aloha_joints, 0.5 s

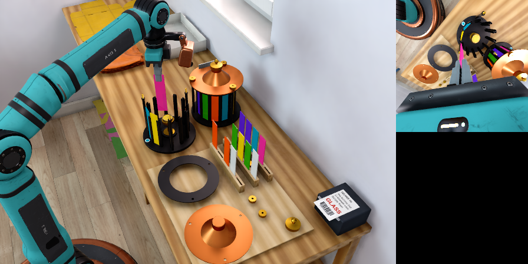R joints -18 -6 88 0 98 56, 554 158 332, 0 0 -100, 62 79 0, 2. Camera 84 -806 1072, 39 62 -68, 83 -56 -3
[-0.310, -0.112, 1.542, -0.001, 1.705, 0.978, 0.02]

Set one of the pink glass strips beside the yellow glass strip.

[-0.310, -0.129, 1.651, 0.000, 1.615, 0.977, 0.00]
